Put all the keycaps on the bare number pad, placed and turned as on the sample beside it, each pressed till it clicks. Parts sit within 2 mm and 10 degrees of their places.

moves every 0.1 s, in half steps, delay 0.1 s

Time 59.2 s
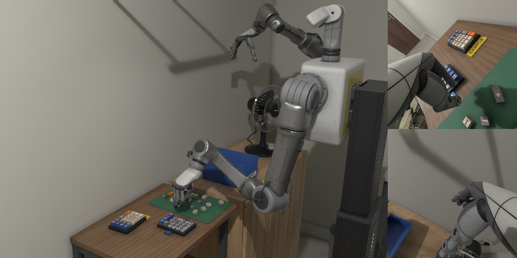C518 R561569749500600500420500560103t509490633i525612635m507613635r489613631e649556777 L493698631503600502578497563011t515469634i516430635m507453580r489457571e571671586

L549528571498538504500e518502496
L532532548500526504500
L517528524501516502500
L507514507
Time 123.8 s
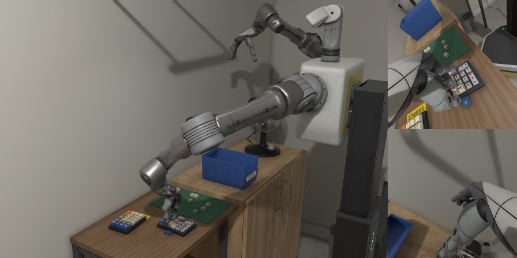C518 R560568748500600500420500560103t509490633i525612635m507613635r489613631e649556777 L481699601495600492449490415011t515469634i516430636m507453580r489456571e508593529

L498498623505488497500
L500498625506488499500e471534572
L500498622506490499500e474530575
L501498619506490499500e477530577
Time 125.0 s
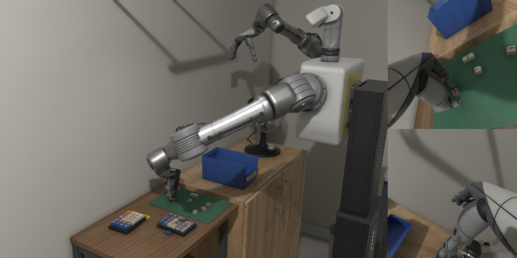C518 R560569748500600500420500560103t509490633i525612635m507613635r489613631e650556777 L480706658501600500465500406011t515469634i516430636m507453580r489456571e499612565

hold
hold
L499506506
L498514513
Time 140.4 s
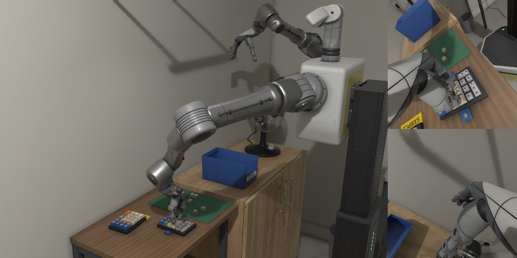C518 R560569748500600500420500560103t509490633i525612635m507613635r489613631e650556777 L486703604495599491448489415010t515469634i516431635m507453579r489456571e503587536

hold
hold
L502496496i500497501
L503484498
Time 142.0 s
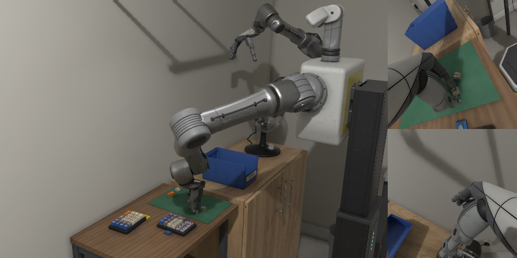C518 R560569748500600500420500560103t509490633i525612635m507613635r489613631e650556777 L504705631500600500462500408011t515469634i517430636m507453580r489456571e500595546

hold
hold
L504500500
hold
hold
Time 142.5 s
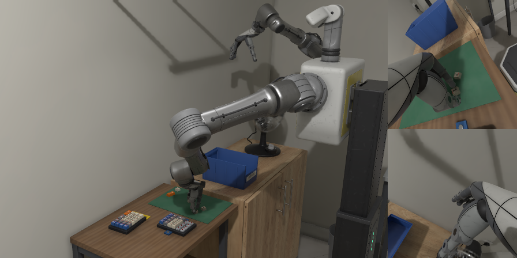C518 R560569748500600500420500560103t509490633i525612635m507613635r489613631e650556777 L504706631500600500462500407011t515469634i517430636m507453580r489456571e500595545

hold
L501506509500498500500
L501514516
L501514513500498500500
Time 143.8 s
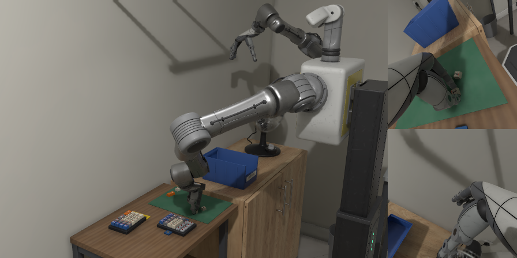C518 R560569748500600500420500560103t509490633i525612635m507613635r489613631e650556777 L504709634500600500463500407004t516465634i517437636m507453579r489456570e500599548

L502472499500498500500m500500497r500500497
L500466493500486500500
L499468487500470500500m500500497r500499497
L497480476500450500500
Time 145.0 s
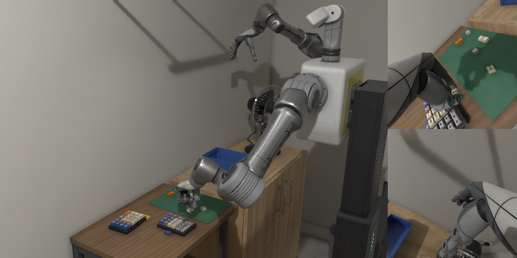C518 R560569748500600500420500560103t509490633i525612635m507613635r489613631e649556777 L498700619501600500572499431004t516466634i517437635m507453573r489455565e536628518

L488500465498418504500e564578531
L488502465497418502500e553576545
L488502465498418501500e544572553
L487500463498416501500e536566562
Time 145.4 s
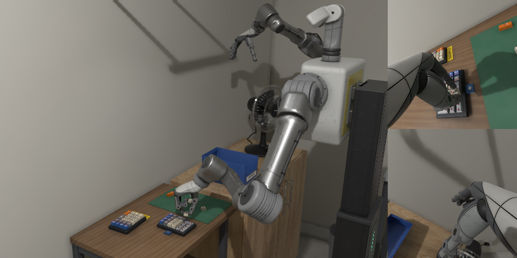C518 R560569748500600500420500560103t509490633i525612635m507613635r489613631e649556777 L494700611501600501599499484004t516466634i517437635m507453573r489455565e550643523

L487500463497416502500e530562571
L488502465496418500500e522558578
L488504465497418499500e515552582
L489504467497422499500e510544581
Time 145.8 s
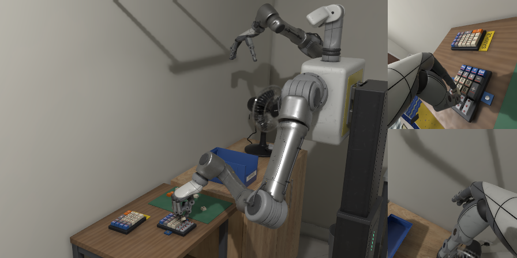C518 R560569748500600500420500560103t509490633i525612635m507613635r489613631e649556777 L491700603500600501590499545004t516466634i517437635m507453573r489455565e558656536

L490506469497426499500e503536578
L493508476497444499500
L495508484497464499500
L498504492497482499500t502494499i500504499m500500499
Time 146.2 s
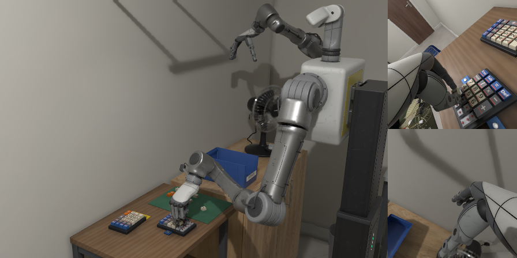C518 R560569748500600500420500560103t509490633i525612635m507613635r489613631e649556777 L488701598500600501559499580004t516466634i517437635m507453573r489455565e560664550

hold
L502500499498498501500
hold
hold
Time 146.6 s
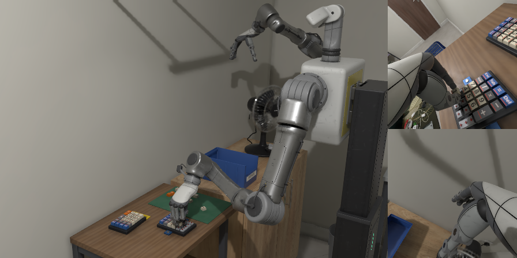C518 R560569748500600500420500560103t509490633i525612635m507613635r489613631e649556777 L488702597500600500555500584004t516465634i517437636m507453573r489455565e560664553

L500502500
L497508499
L497510499
L500512500
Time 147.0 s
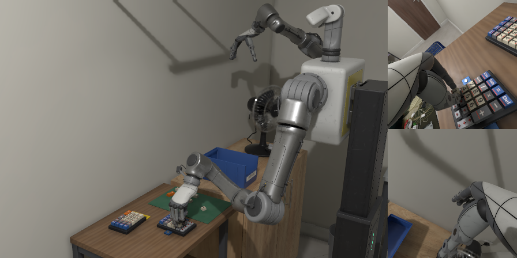C518 R560569748500600500420500560103t509490633i525612635m507613635r489613631e649556777 L488703597500600500555500584004t516465634i517436636m507453573r489455565e560665553

L502510499
Lt502496499
Lt500498500i500502500
L501500497t500501500i500499500
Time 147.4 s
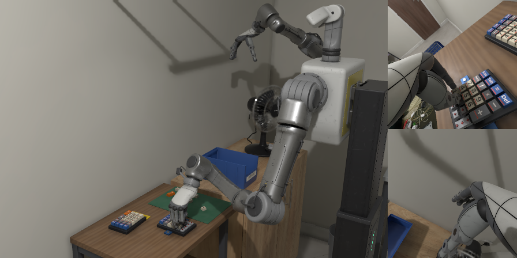C518 R560569748500600500420500560103t509490633i525612635m507613635r489613631e649556777 L488704597500600500555500584004t516465634i517436636m507453573r489455565e560665554

hold
Lt500501500
Lt500502500i500499500
Lt500503500i500498500
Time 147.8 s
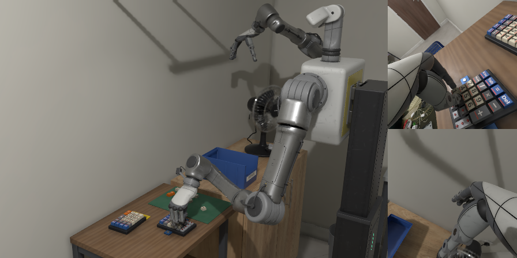C518 R560569748500600500420500560103t509490633i525612635m507613635r489613631e649556777 L488704597500600500555500584005t516465634i517435636m507453573r489455565e560665554

Lt499506500i499495499
Lt499506500i499496499
L502490499t499506500i499498500
L502476499t500503500i500499500m500500501r500500501
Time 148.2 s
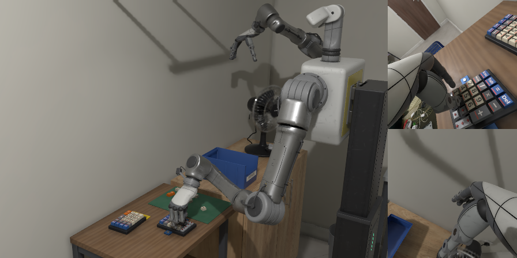C518 R560569748500600500420500560103t509490633i525612635m507613635r489613631e649556777 L488704597500600500555500584012t515470634i516431635m507453572r489455565e560665553

L508474505507500496500t500499500i500499500m500501503r500501503
L518486515517500489500t500497501m500500506r500501505
L521498515517500489500r500501505e509504506
L514506508e502500503
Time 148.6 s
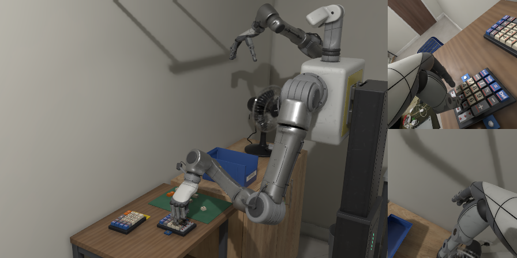C518 R560569748500600500420500560103t509490633i525612635m507613635r489613631e649556777 L490701600504600508554491583013t515470634i516430635m507453577r489456568e561665554

L506510501t500499500m499500502r500500502
L502514499m499500502
L502512499
hold
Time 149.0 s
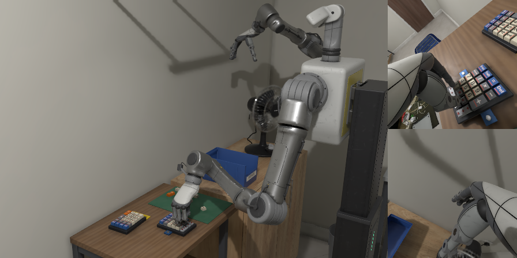C518 R560569748500600500420500560103t509490633i525612635m507613635r489613631e649556777 L491703600505599509554490583011t515469634i516430635m507453579r489456571e562665554

L502506499
L502506499501500497500
hold
hold
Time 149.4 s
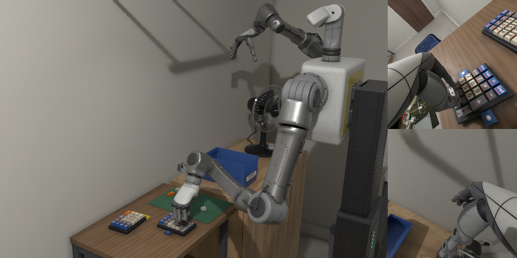C518 R560569748500600500420500560103t509490633i525612635m507613635r489613631e649556777 L491703600505599509554490583011t515469634i517430635m506453580r489456571e562665554

L502498499
L502488499
L506478506500508500500i499500501
L511476514500522500500
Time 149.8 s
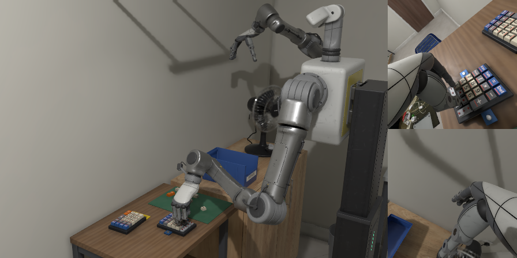C518 R560569748500600500420500560103t509490633i525612635m507613635r489613631e649556777 L491701601506599509555489583011t515469634i516429635m506453580r489456571e562666554

L520484528498544501500i500501500
L527492544498566504500e487478452
L533498553498578504500e481472443
L535500553499582503500e481470446
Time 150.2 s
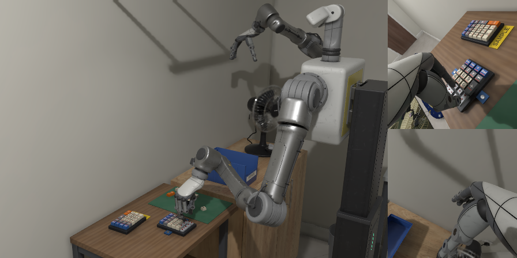C518 R560569748500600500420500560103t509490633i525612635m507613635r489613631e649556777 L496698608507600504582492557011t515469634i516430636m506453580r489456571e560663548

L535500553501582502500e477468448
L535498553502582503500e472464451
L535498553502582503500e467460454
L537498552504582502500e461458460
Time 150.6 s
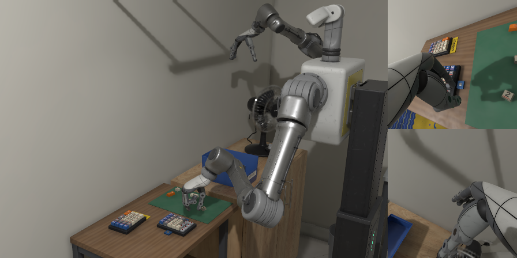C518 R560569748500600500420500560103t509490633i525612635m507613635r489613631e649556777 L503699620505600499600495499011t515469634i517430636m506453580r489456571e555656538

L537502552504580502500e457456465
L536506555505582504500e452456476
L534514552507580503500e449456482
L532520548506576501500
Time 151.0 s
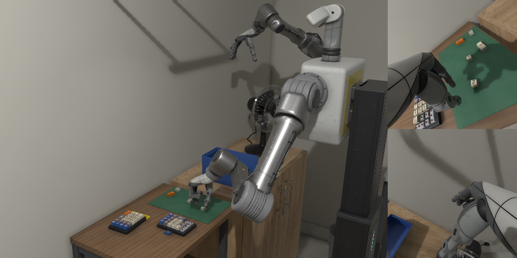C518 R560569748500600500420500560103t509490633i525612635m507613635r489613631e649556777 L511700632501600497581498442011t515469634i517430636m506453580r489456571e546647531

L526522538504560500500
L516522526504540500500
L507518512504522500500
hold
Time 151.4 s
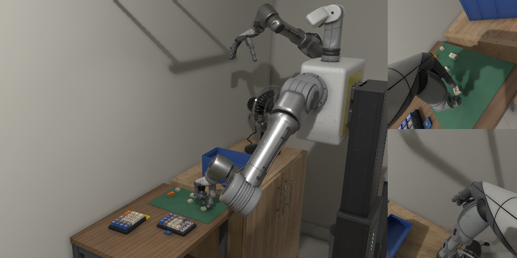C518 R560569748500600500420500560103t509490633i525612635m507613635r489613631e649556777 L515705639499600499553499415011t515469634i517430636m506453580r489456571e537641531

L502500499
hold
hold
L495504503
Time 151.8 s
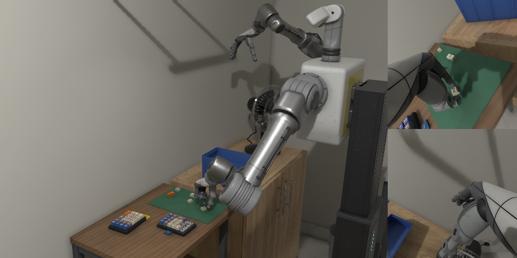C518 R560569748500600500420500560103t509490633i525612635m507613635r489613631e649556777 L516706640500600500552500414011t515469634i517430636m506453580r489456571e537641531

L487512506
L487514506
L492512502t500499500i500501500
L498508501t501496500i500504500
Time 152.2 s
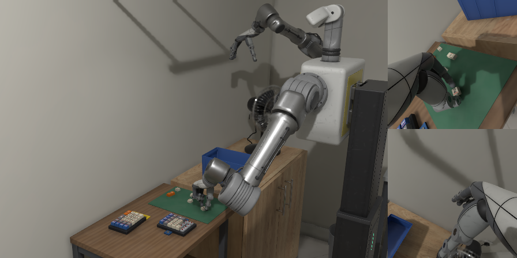C518 R560569748500600500420500560103t509490633i525612635m507613635r489613631e649556777 L513708641500600500552500414011t515469634i517430636m506453580r489456571e537642532

L500504500t501495500i500506500
Lt501495500i500506500
L502500499t501495500i501506500
Lt500498499i500503499
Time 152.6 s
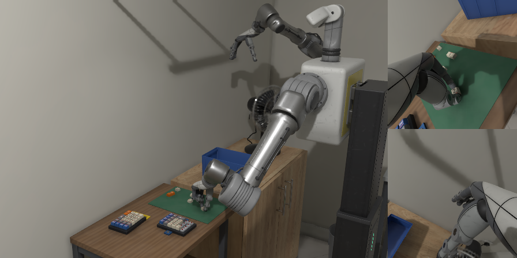C518 R560569748500600500420500560103t509490633i525612635m507613635r489613631e649556777 L513709641500600500552500414005t516465635i517435636m506453580r489456571e537642533

Lt500495498i501506498m500500498r500500498
Lm500500496r500500497
L502490499t501493498i501507498r500500497
L502476499t501493499m500500497r500500497
L494470487500496500500t501493499m500500497r500500497
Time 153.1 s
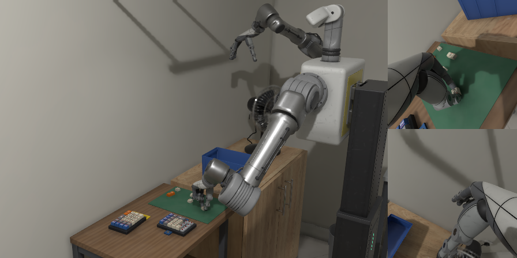C518 R560569748500600500420500560103t509490633i525612635m507613635r489613631e649556777 L513708641500600500552500414004t516465634i517436636m507453577r489456568e537642533

L486474469500490500500
L472478442500482500500m500500497r500499498
L456476417500474500500
L446480402500468500500e516452438
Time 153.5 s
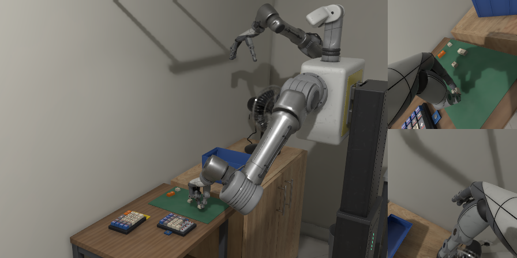C518 R560569748500600500420500560103t509490633i525612635m507613635r489613631e649556777 L508702632500600500560500420004t516464635i517436636m507452574r489456565e537638527

L446484397500468500500
L448492400500468500500
L449500407500470500500
L458506425498476501500
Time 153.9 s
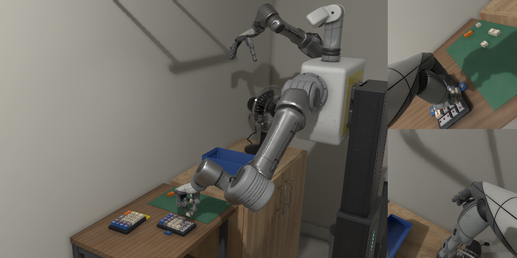C518 R560569748500600500420500560103t509490633i525612635m507613635r489613631e649556777 L496700610501600501577500437004t516464635i517436636m507452573r489455565e542628514

L474510450498484501500
L489508474498492501500
hold
L500498500499498503500
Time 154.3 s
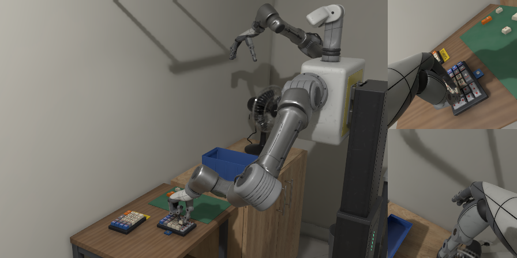C518 R560569748500600500420500560103t509490633i525612635m507613635r489613631e649556777 L491702601501600500583500445004t516464635i517436636m507452573r489455565e546625509

hold
hold
hold
L503502501500498500500
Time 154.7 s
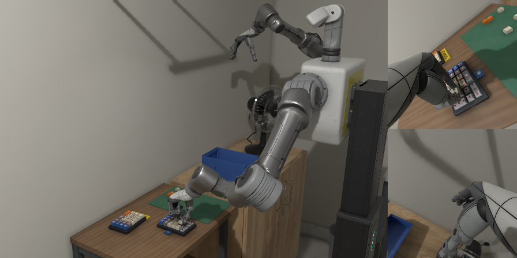C518 R560569748500600500420500560103t509490633i525612635m507613635r489613631e649556777 L491702601500600500584500445004t516464635i517436636m507452573r489455565e546625509

L501506502500496500500
L501506502
L501506502
hold
